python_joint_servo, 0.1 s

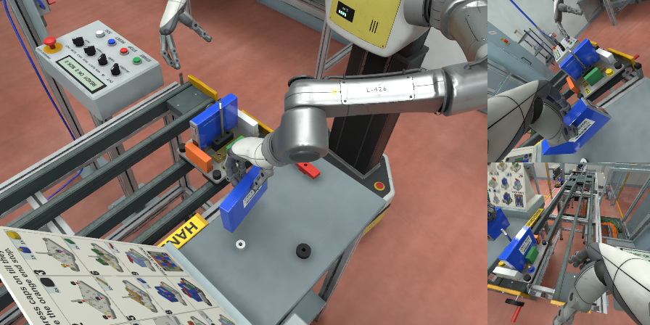R joints 44 65 -22 105 -96 82 -127, 564 -228 173, -26 46 -85, 96 -1 -30, 104, tips 9 -10 133, 25 112 135, 7 113 135, -11 113 131. L joints 90 61 -87 89 123 -48 -49, 720 199 139, 15 2 -99, -15 99 0, 20, tips 15 -31 134, 21 -67 135, 6 -66 135, -12 -65 131. Torso joints 701. Base. Camera 1049 573 815, -41 -48 -78, -77 64 0
right.servo_j([0.764, 1.137, -0.379, 1.833, -1.683, 1.438, -2.217])
right.gripper.move(0.104)
right.move_thumb(0.009, -0.010, 0.133)
right.move_index(0.025, 0.112, 0.135)
right.move_middle(0.007, 0.113, 0.135)
right.move_ring(-0.011, 0.113, 0.131)
left.servo_j([1.579, 1.072, -1.524, 1.560, 2.151, -0.830, -0.859])
left.gripper.move(0.020)
left.move_thumb(0.015, -0.031, 0.134)
left.move_index(0.021, -0.067, 0.135)
left.move_middle(0.006, -0.066, 0.135)
left.move_ring(-0.012, -0.065, 0.131)
torso.move(0.701)
base.move(0.000, 0.000, 0.000)

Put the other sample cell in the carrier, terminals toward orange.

right.servo_j([0.762, 1.138, -0.378, 1.835, -1.684, 1.437, -2.217])
left.servo_j([1.651, 1.097, -1.608, 1.652, 2.062, -0.728, -0.642])
left.gripper.move(0.005)
left.move_thumb(0.020, -0.075, 0.113)
left.move_index(0.022, -0.042, 0.124)
left.move_middle(0.006, -0.051, 0.128)
left.move_ring(-0.011, -0.060, 0.130)
